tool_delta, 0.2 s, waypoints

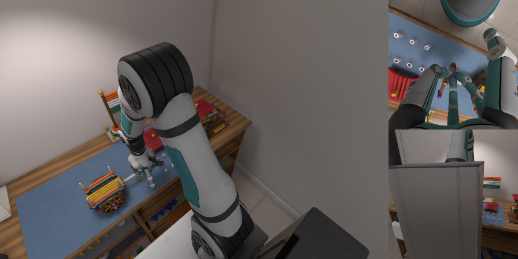R -213 756 433, 4 100 -3, -98 4 -17, 8, tips 0 -10 146, 89 -29 145, 6 10 146, -8 11 146, -90 -29 145. Base. Camera 887, 0 74 67, 100 0 0

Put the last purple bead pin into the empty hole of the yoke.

R500500506500500500492t499505497i501500500m497498498r506493495l500500500
